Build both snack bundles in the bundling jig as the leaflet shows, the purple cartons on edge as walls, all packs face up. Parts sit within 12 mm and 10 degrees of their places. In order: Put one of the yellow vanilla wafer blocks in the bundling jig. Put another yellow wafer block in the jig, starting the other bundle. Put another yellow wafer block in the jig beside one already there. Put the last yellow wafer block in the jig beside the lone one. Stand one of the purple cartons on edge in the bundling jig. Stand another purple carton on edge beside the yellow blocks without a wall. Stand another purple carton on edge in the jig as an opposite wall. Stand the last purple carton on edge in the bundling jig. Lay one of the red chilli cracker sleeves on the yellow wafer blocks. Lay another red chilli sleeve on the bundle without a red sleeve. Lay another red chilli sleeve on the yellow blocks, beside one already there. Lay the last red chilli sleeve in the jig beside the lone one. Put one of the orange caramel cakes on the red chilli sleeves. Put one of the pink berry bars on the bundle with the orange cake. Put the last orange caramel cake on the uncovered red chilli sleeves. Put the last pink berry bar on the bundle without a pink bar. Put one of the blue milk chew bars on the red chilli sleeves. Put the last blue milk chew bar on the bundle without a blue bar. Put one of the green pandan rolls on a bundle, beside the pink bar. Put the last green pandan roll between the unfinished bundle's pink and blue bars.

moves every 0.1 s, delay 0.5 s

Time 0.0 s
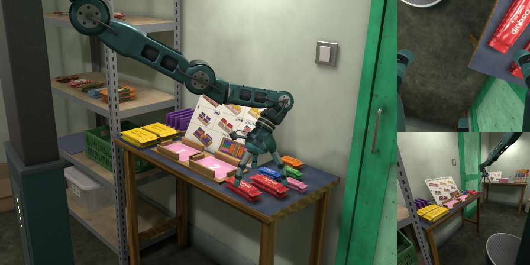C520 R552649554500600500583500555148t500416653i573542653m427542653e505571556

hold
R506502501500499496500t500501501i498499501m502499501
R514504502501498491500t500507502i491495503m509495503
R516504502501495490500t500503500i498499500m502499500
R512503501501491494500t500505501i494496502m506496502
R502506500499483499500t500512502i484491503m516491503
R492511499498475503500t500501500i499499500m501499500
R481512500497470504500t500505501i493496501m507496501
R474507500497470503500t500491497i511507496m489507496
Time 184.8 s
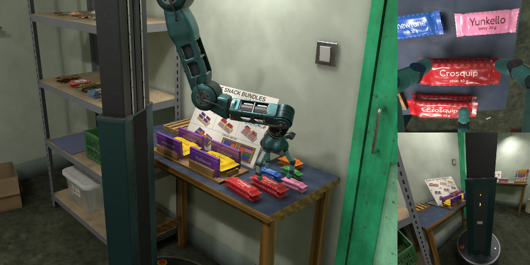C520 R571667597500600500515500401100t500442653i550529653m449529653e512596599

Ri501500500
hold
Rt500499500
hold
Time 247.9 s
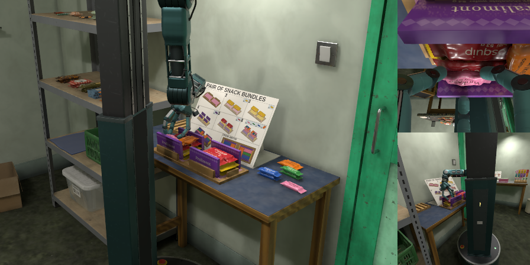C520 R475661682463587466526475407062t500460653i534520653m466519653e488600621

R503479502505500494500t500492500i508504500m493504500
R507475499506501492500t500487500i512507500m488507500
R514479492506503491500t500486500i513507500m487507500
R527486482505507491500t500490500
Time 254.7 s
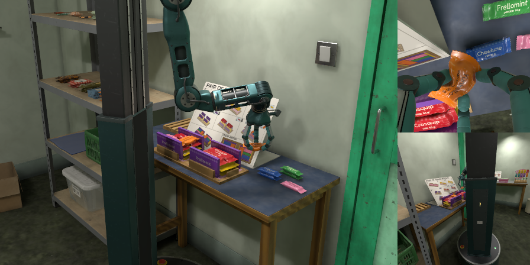C520 R554654635500600500507500400039t500473652i525514652m476514652e488601608

R465508511500483501500t500501499
R482515506500491501500m501499500
R493520502
R499521500
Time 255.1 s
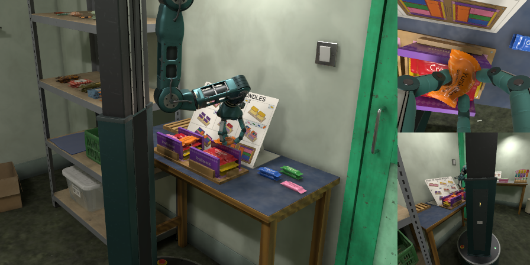C520 R528652643501600500550500413040t500472653i525514652m475514652e474600602

R500519500
R501513501
hold
R500500500
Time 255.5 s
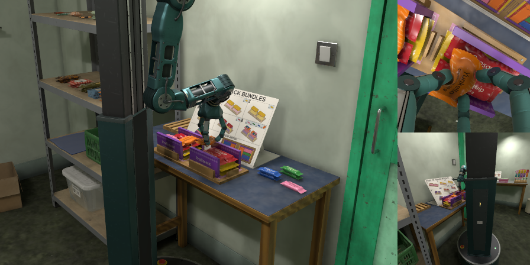C520 R515656646501600500567499426040t500473652i525514652m475514652e471599598

Ri500500501
hold
hold
Rt500498500i501501500m498501500
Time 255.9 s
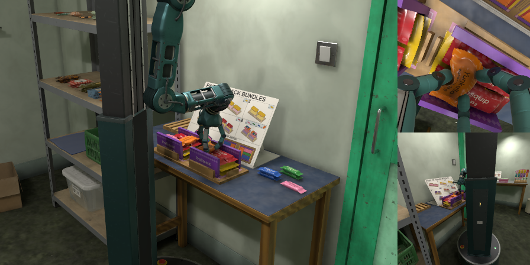C520 R515663647500600500567500426039t500473652i525514652m476514652e471599599

R500499500t500491500i507504500m493504500
Rt500486500i511506500m488507500
Rt500488500i510506500m489506500
hold
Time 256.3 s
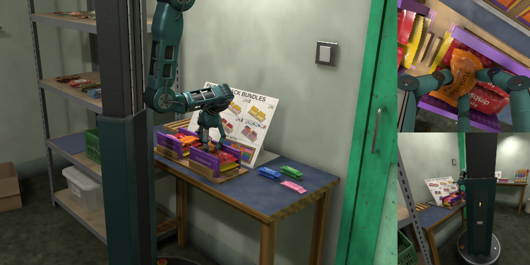C520 R515663647500600500567500426040t500473652i525515653m476514652e471599599

Rt500497500
hold
hold
hold
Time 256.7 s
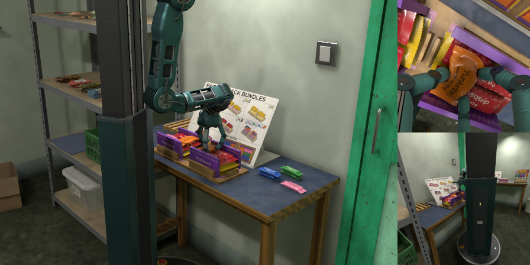C520 R515662647500600500567500426059t500462652i533519653m468519652e471599599

hold
R500489500t500499500i501501500m499501500
R501479499500499499500t500495500i504503500m496502500
R505479496501494496500
R511485491501489492500
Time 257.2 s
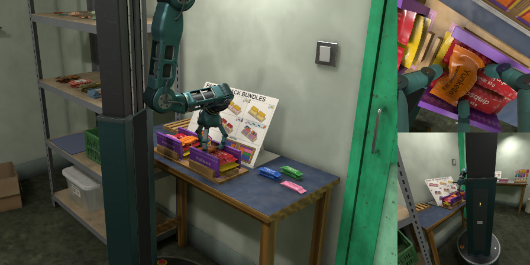C520 R515662647500600500567500426069t500457652i537521653m463521652e471599599

R520493484501482486500m498501500
R527498479500476481500
R530501476498472479500
R532500475495471479500
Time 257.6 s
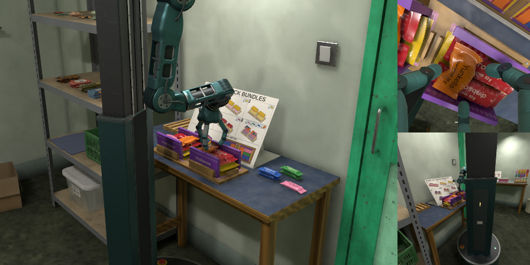C520 R516656646502600501569499428075t500453652i540523653m460523652e470599598

R533501475493470480500
R533501475490469482500
R534503475487468486500
R535505476485468490500
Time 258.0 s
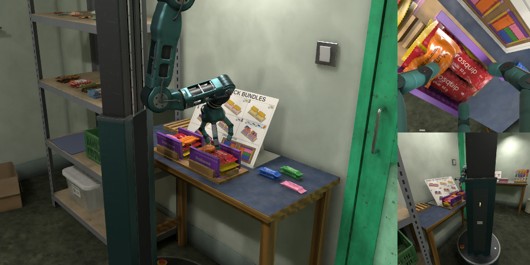C520 R527654638525597506586480453078t500452652i541524653m459524652e467598599

R537508477484468494500
R537511478483468498500
R536512479482467502500
R536512480482468505500
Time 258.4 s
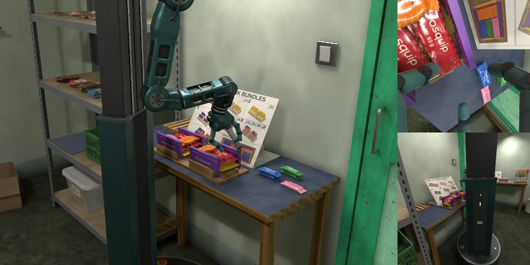C520 R541654628545589511589455497078t500452652i541524653m459524652e468599602

R536511482483468508500
R535511483484468509500
R535510483485467510500
R535510482486467510500
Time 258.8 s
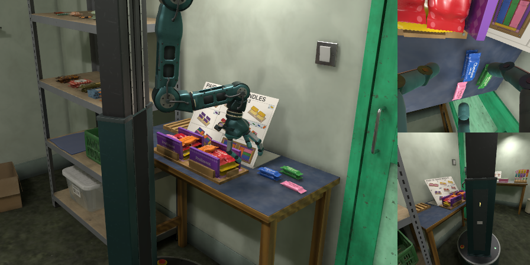C520 R554658620544589513579455540078t500452652i541524653m459524652e476600605

R535510482488467510500
R534511482490466510500
R534511483492466510500
R532510484494468509500
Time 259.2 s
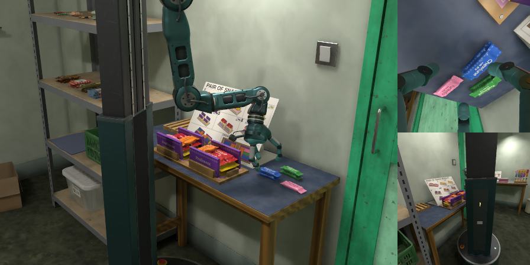C520 R569663612526596508550479584078t500452652i541524653m459524652e498600610

R525508487496475507500
R518506491498482504500
R509503496499490502500
R503500499
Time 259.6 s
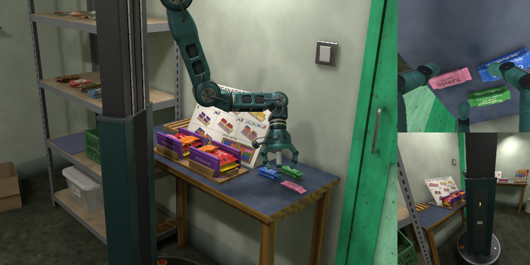C520 R581667605511599503512495599078t500452652i541524653m459524652e511597611

hold
hold
R499516500500504499500t500503500i497498500m502499500
R499529499500506499500t500508500i493496500m507496500
